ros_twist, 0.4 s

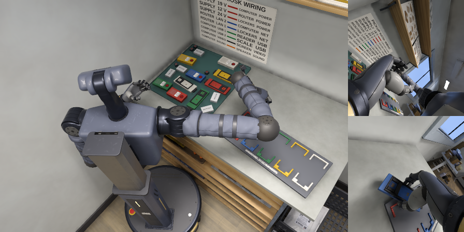R 330 -582 95, 1 0 -100, -6 -100 0, 52, tips 15 13 125, 23 80 125, 6 80 125, -11 43 56, -22 42 51. L 268 -24 281, -52 -77 38, -85 41 -34, 52, tips 15 -14 124, 21 -80 125, 4 -80 125, -12 -81 122, -27 -83 109. Base. Camera -494 -379 1154, 57 17 -80, 9 -99 -15

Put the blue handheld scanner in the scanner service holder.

right_twist: {linear: {x: -0.243, y: 0.000, z: -0.013}, angular: {x: -0.01, y: 0.00, z: -1.12}}
right_gripper: {position: 0.037}
right_thumb: {thumb_x: 0.000, thumb_y: 0.000, thumb_z: 0.000}
right_index: {index_x: 0.000, index_y: 0.000, index_z: 0.000}
right_middle: {middle_x: 0.000, middle_y: 0.000, middle_z: 0.000}
right_ring: {ring_x: 0.000, ring_y: 0.000, ring_z: 0.000}
right_little: {little_x: 0.000, little_y: 0.000, little_z: 0.000}
left_twist: {linear: {x: 0.000, y: 0.000, z: 0.000}, angular: {x: 0.00, y: 0.00, z: 0.00}}
left_gripper: {position: 0.052}
left_thumb: {thumb_x: 0.000, thumb_y: 0.000, thumb_z: 0.000}
left_index: {index_x: 0.000, index_y: 0.000, index_z: 0.000}
left_middle: {middle_x: 0.000, middle_y: 0.000, middle_z: 0.000}
left_ring: {ring_x: 0.000, ring_y: 0.000, ring_z: 0.000}
left_little: {little_x: 0.000, little_y: 0.000, little_z: 0.000}
cmd_vel: {linear: {x: 0.000, y: 0.000}, angular: {z: 0.000}}
